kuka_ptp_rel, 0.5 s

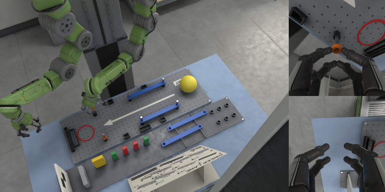R joints 62 -22 66 66 126 141 -27, 259 -533 141, 0 0 -100, -1 100 0, 32, tips 18 -24 146, 18 24 147, -18 24 146, -18 -25 147. L joints -60 -2 34 73 157 122 -23, 228 -229 94, -24 -24 -94, 71 -70 0, 18, tips 18 16 147, 18 -18 146, -18 -5 146, -18 6 146. Torso joints 804. Base. Camera 1010 -188 1325, -49 18 -85, 42 91 -5

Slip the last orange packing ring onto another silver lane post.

R: GRIP(32.3)
L: PTP_REL {A1 0.02, A2 0.20, A3 -0.77, A4 -0.28, A5 0.69, A6 -1.25, A7 0.43}
L: GRIP(2.8)
